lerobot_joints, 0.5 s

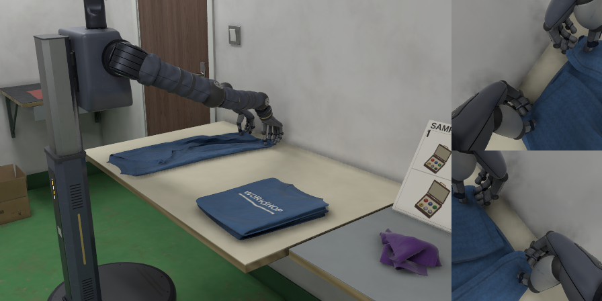R joints 62 7 -64 31 57 -45 1, 726 -111 816, -8 -3 -100, 94 34 -9, 15, tips 15 30 124, 21 60 126, 4 60 126, -12 60 122, -28 61 109. L joints 64 1 -71 27 58 -43 8, 722 60 817, -8 3 -100, -94 33 9, 14, tips 15 -32 125, 21 -61 126, 4 -60 126, -13 -60 122, -28 -63 110. Torso joints 746. Base. Camera -553 -1759 1489, 51 80 -32, 84 -55 -2
{"right_j1.pos": 62.1, "right_j2.pos": 7.1, "right_j3.pos": -64.2, "right_j4.pos": 30.9, "right_j5.pos": 56.6, "right_j6.pos": -44.7, "right_j7.pos": 1.5, "right_grip.pos": 16, "right_thumb_x.pos": 14.8, "right_thumb_y.pos": 29.6, "right_thumb_z.pos": 124.1, "right_index_x.pos": 20.9, "right_index_y.pos": 60.1, "right_index_z.pos": 125.9, "right_middle_x.pos": 4.2, "right_middle_y.pos": 59.7, "right_middle_z.pos": 125.6, "right_ring_x.pos": -12.3, "right_ring_y.pos": 59.9, "right_ring_z.pos": 121.6, "right_little_x.pos": -27.7, "right_little_y.pos": 61.0, "right_little_z.pos": 109.1, "left_j1.pos": 64.2, "left_j2.pos": 1.0, "left_j3.pos": -70.9, "left_j4.pos": 26.7, "left_j5.pos": 57.6, "left_j6.pos": -43.4, "left_j7.pos": 8.1, "left_grip.pos": 14, "left_thumb_x.pos": 14.6, "left_thumb_y.pos": -31.7, "left_thumb_z.pos": 125.0, "left_index_x.pos": 21.4, "left_index_y.pos": -61.4, "left_index_z.pos": 125.9, "left_middle_x.pos": 4.3, "left_middle_y.pos": -59.6, "left_middle_z.pos": 125.9, "left_ring_x.pos": -12.6, "left_ring_y.pos": -60.3, "left_ring_z.pos": 121.6, "left_little_x.pos": -27.8, "left_little_y.pos": -62.5, "left_little_z.pos": 109.5, "t1.pos": 746.4, "forward.pos": 0.0, "left.pos": 0.0, "turn_left.pos": 0.0}

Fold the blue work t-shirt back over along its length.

{"right_j1.pos": 61.5, "right_j2.pos": 8.2, "right_j3.pos": -64.4, "right_j4.pos": 32.8, "right_j5.pos": 56.4, "right_j6.pos": -46.2, "right_j7.pos": 2.3, "right_grip.pos": 0, "right_thumb_x.pos": 14.8, "right_thumb_y.pos": 38.6, "right_thumb_z.pos": 124.2, "right_index_x.pos": 21.0, "right_index_y.pos": 48.3, "right_index_z.pos": 125.1, "right_middle_x.pos": 4.1, "right_middle_y.pos": 50.1, "right_middle_z.pos": 125.2, "right_ring_x.pos": -12.3, "right_ring_y.pos": 50.4, "right_ring_z.pos": 121.7, "right_little_x.pos": -27.8, "right_little_y.pos": 51.4, "right_little_z.pos": 109.2, "left_j1.pos": 63.6, "left_j2.pos": 2.6, "left_j3.pos": -71.4, "left_j4.pos": 29.9, "left_j5.pos": 56.7, "left_j6.pos": -44.8, "left_j7.pos": 10.0, "left_grip.pos": 0, "left_thumb_x.pos": 14.7, "left_thumb_y.pos": -41.7, "left_thumb_z.pos": 124.4, "left_index_x.pos": 21.4, "left_index_y.pos": -51.4, "left_index_z.pos": 124.9, "left_middle_x.pos": 4.3, "left_middle_y.pos": -49.9, "left_middle_z.pos": 125.4, "left_ring_x.pos": -12.7, "left_ring_y.pos": -50.7, "left_ring_z.pos": 121.7, "left_little_x.pos": -27.5, "left_little_y.pos": -51.1, "left_little_z.pos": 109.6, "t1.pos": 746.1, "forward.pos": 0.1, "left.pos": 0.0, "turn_left.pos": 0.0}
